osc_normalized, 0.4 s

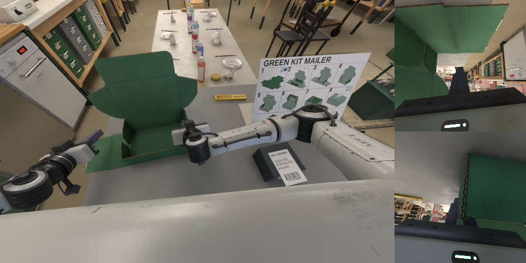R 498 14 40, 80 14 -59, -15 99 2, 14. L 448 356 76, 87 1 -49, -11 98 -18, 0. Base. Head -5 57. Camera 139 -6 513, 54 -5 -84, -9 -100 0

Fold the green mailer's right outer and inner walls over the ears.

[-0.068, -0.243, 0.000, -0.007, -0.003, -0.073, 0.89, -0.036, 0.248, -0.166, -0.141, 0.145, -0.070, 1.00, 0.000, 0.000, 0.000, 0.000, 0.000]
